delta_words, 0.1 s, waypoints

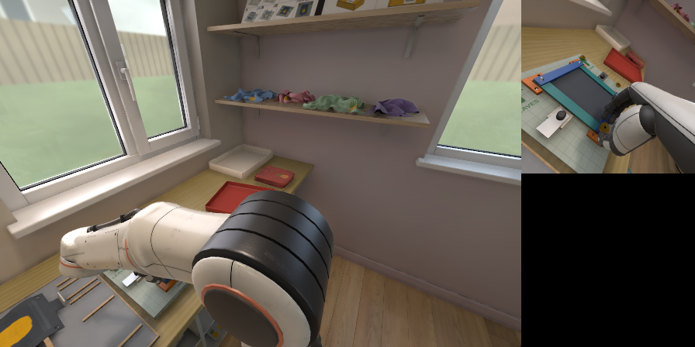R -305 581 404, -1 100 0, 39 0 92, 30, tips 21 41 176, 34 92 178, 9 92 178, -14 57 94, -30 55 85. Base. Camera 1452, 0 49 87, 100 0 0

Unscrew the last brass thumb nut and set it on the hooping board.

R down 2 cw 50 tipright 1 open 1t500500500i500500500m500500500r500500499l500500500 B500500500
